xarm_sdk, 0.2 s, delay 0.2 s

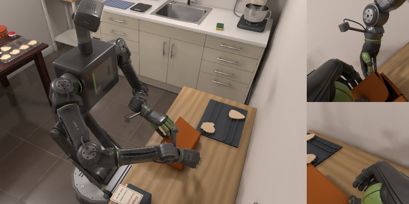R 616 -86 83, -13 53 -84, 97 25 0, 17, tips 17 32 124, 21 63 125, 4 64 125, -13 65 121, -27 67 109. L 479 -56 119, 64 -12 -76, -74 19 -65, 27, tips 14 -26 124, 21 -68 125, 4 -67 124, -13 -64 122, -28 -66 109. Base. Camera 724 -776 1012, -30 68 -66, 90 43 3
right.set_servo_cartesian([616.1, -86.1, 82.7, 179.8, -33.3, 104.5])
right.set_gripper_position(152)
right.move_thumb(16.6, 31.7, 123.9)
right.move_index(21.0, 63.4, 125.1)
right.move_middle(4.2, 64.3, 125.0)
right.move_ring(-12.5, 64.8, 121.1)
right.move_little(-27.0, 67.1, 109.4)
left.set_servo_cartesian([479.5, -55.6, 118.6, -139.6, 2.1, -103.0])
left.set_gripper_position(239)
left.move_thumb(14.4, -25.6, 124.1)
left.move_index(21.4, -67.8, 124.8)
left.move_middle(3.8, -67.5, 124.3)
left.move_ring(-12.6, -64.3, 121.7)
left.move_little(-27.9, -65.9, 109.1)
base.move(0.0, 0.0, 0.0)

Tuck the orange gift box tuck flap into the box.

right.set_servo_cartesian([613.8, -85.1, 75.6, 180.1, -33.1, 104.5])
right.set_gripper_position(222)
right.move_thumb(10.4, 23.7, 125.4)
right.move_index(21.0, 63.5, 125.1)
right.move_middle(4.2, 64.2, 125.0)
right.move_ring(-12.5, 64.7, 121.2)
right.move_little(-27.0, 67.0, 109.4)
left.set_servo_cartesian([483.7, -55.9, 115.1, -136.6, 2.7, -103.4])
left.set_gripper_position(100)
left.move_thumb(14.5, -31.3, 122.9)
left.move_index(21.6, -65.8, 124.9)
left.move_middle(3.8, -67.2, 124.3)
left.move_ring(-12.5, -64.3, 121.3)
left.move_little(-27.8, -66.2, 109.1)
base.move(0.0, -0.2, 0.0)
